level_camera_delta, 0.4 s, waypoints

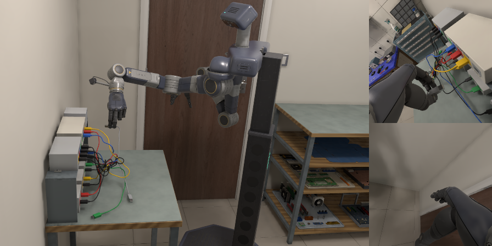R 33 700 2129, 0 100 0, -95 0 30, 96, tips 15 -12 123, 21 106 124, 4 106 125, -13 107 122, -28 104 102. L -268 613 1516, -3 100 -4, -23 3 97, 9, tips 15 -35 124, 24 -58 125, 6 -60 125, -10 -43 56, -22 -42 51. Base. Camera 834, 3 36 93, 100 -8 0

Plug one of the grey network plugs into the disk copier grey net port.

R500500500500500500500 L460499495501498500491t505474489i497514495m499512494r500500500l500500500 B500500500
